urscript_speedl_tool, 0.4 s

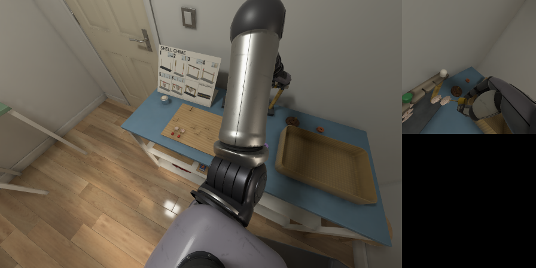R 359 421 532, 13 94 32, 97 -5 -24, 4, tips 14 27 105, 13 52 106, 6 36 58, -9 35 51. Base. Head -55 58. Camera 1490, 0 85 53, 100 0 0

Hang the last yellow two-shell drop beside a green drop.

speedl(in_tool([0.031, -0.001, 0.058, 0.12, -0.02, 0.17]), a=5)
rq_move(255)
set_thumb([0.000, 0.000, 0.000])
set_index([0.000, 0.000, 0.000])
set_middle([0.000, 0.000, 0.000])
set_ring([0.000, 0.000, 0.000])
set_base([0.000, 0.000, 0.000])
set_head([0.00, 0.00])
